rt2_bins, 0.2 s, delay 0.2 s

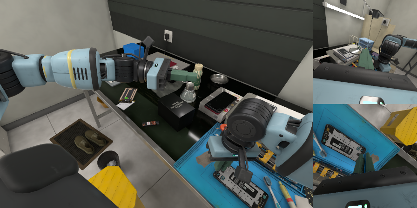R 483 0 72, 0 1 -100, -55 84 0, 7. L 564 161 288, 34 -94 0, -94 -34 1, 0. Base. Camera 201 46 507, 63 41 -66, 55 -84 0

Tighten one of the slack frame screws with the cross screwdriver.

0 128 128 131 129 129 143 244 128 128 128 128 128 128 254 128 128 128
